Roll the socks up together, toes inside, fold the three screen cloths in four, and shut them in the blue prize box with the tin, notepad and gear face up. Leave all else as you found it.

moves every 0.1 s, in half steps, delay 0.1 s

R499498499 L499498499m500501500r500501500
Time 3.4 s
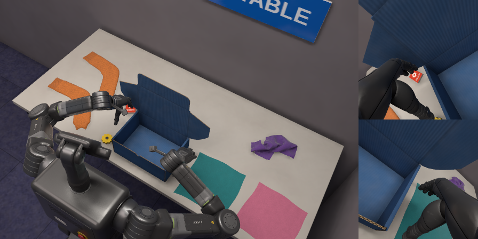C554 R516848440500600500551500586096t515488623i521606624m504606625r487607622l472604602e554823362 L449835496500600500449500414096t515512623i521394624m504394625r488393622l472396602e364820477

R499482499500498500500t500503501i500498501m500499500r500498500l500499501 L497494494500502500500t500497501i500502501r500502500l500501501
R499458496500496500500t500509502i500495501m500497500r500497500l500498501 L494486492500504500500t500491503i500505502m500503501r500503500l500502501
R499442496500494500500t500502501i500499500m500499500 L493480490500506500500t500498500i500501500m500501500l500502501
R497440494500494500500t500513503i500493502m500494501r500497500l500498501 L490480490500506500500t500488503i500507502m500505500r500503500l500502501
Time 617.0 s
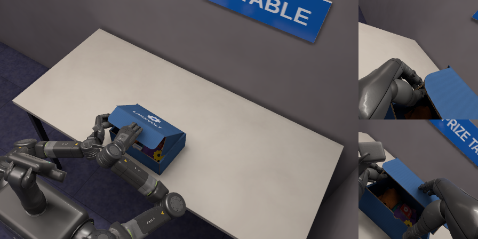C554 R459820451513593536532462587096t515488623i521606624m504607625r487607622l472605602e504824378 L440836491574531560563500423000t515462624i521448625m504448625r487451620l473452609e347843448

hold
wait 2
Lt501492498i500504499m500501500r501501500
Rm500498501 Lt500499500i500501500m500501500r500500501
Lt500501500i500499500m500499500r500499500l500499500
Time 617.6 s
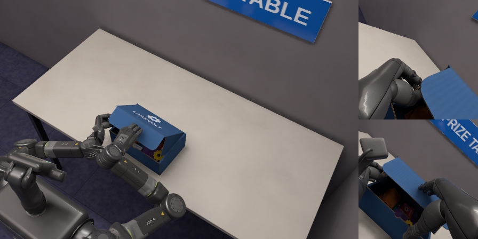C554 R459821451513593536532462587096t515488623i521606624m504607625r487607622l472605602e505825378 L440836491573531560564500423001t515464625i521448626m504448626r488450621l473452609e347843448

Lt500501500i500498500m500498500r500498499l500498500
Rm501498500 Lt500501499r500498499l500497500
Lm500498500
hold
hold
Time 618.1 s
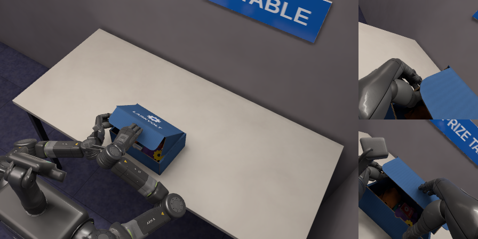C554 R459821451513593536532462587096t515488623i521606624m504606625r487607622l472605602e505825377 L440837492574531560563500423005t515465624i521446626m504445625r487448620l473449609e347843448

Lt500502501i500497500m500497500r500497500l500498500
hold
Lt500500501i500495500m500496500r500494501l500494500
Rm500499500 Lt500499500r500495501l499492500
Lr500496501l499492501
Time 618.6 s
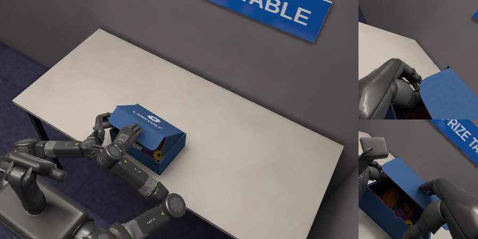C554 R459821451513593535532462587096t515488623i521606624m504606625r487607622l472605602e505825377 L440837491574531560563500423010t515466625i521442626m504442625r487444621l473445608e347843448

Lr500498501l500495501
Lt500503500i500497500m500497500r500496500l500495500
Rm499499501 L499498499
Lt500502500r500497500l500498500
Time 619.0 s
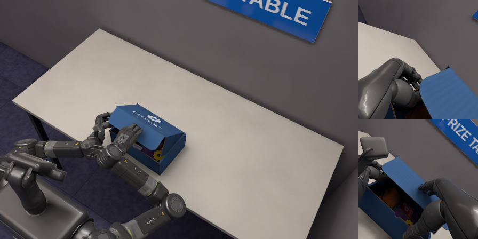C554 R459821451513593535532462587096t515488623i521606624m504606625r487607622l472605602e505825378 L440837492574531560563500423013t515467625i521439626m504439625r487439621l472437609e347843448

hold
Lt500503500i500497500m500497500r500497500l500497500
hold
Rm500499500 Lr500498500
hold
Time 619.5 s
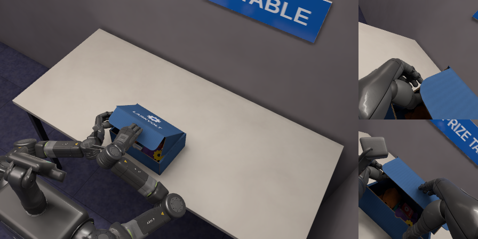C554 R459821451513593536532462587096t515488623i521606624m504606626r487607622l472605602e505825378 L440837492574531560563500423021t515471625i522435626m504435625r487435621l472433609e347843448

L500498500t500503500i499497500m500497500r500497500l500497500
hold
L499498499
hold
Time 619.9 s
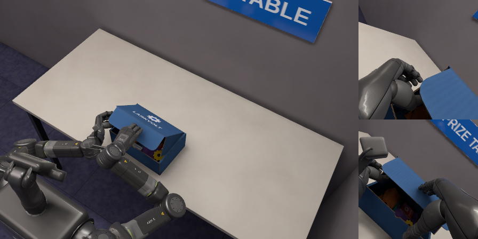C554 R459821451513593535532462587096t515488623i521606624m504606625r487607622l472605602e505825377 L440837492574531560563500423026t515474625i521433626m504433625r487432621l472430609e347843448

L494498494
L490498487
L482496479
L475496469
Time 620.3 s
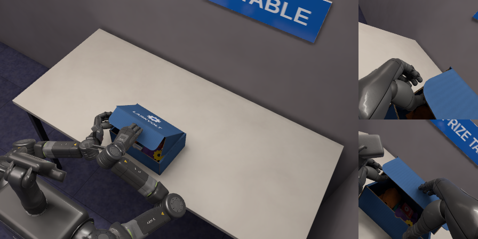C554 R459821451513593536532462587096t515488623i521606624m504606625r487607622l472605602e505825377 L438836490574531560563500423027t515474625i521432626m504432625r487432621l472430609e345843447

L469496469e475510483
L472496477e475512480
L470496493500502500500t500502500i500498500m500498500r500498500l500498500e466504486
L467496510500508500500e446486497
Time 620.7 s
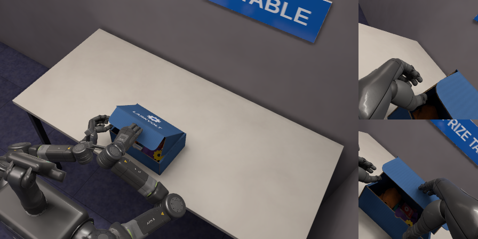C554 R459821451513593535532462587096t515488623i521606624m504606625r487607622l472605602e505824377 L432836485574531560563500422027t515474625i521432626m504432625r487432621l472429609e339845444

L458496525500514500500t500504500i500496500m500496500r500496500l500496500e422466504
L446494537500516500500e407450506
L446496537500516500500t500504500i500497500m500496500r500496500l500497500e408446502
L456496530500516500500t500503500i500497500m500497500r500497500l500497500e422448499
